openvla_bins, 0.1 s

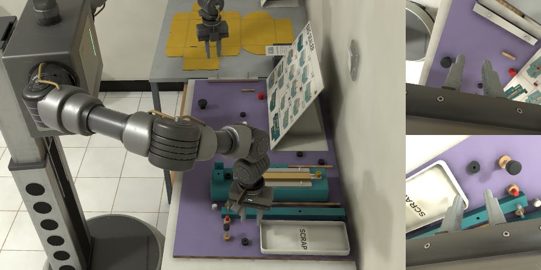R 134 234 1391, 6 76 65, -96 -14 25, 33. L 39 -303 1865, 6 76 65, 98 -16 10, 28. Base. Camera 1973, -6 -76 -65

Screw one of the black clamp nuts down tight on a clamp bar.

125 133 125 127 120 121 76 128 128 128 128 128 128 66 128 128 128
